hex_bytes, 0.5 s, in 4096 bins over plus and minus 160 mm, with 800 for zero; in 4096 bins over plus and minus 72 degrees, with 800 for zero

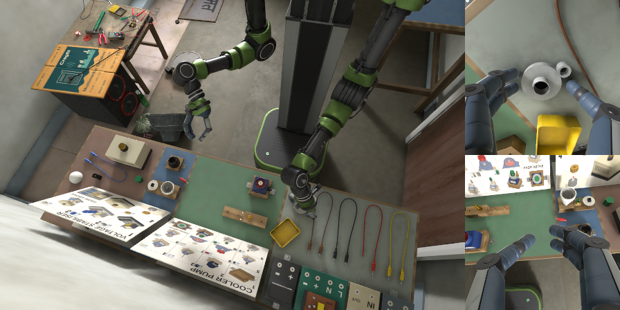R -248 886 470, -23 71 -67, -95 0 32, 20, tips 0 -19 146, 12 18 146, -12 18 147. L 154 1093 227, 1 100 1, 59 0 -81, 66, tips 0 43 145, 12 -41 147, -12 -41 147. Base. Camera 1912, -11 91 40, 99 12 0

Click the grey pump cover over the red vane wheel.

800800800800800800D7D8008008008008008008008008008008008008008008009118007AE80080084F800800852801800800800
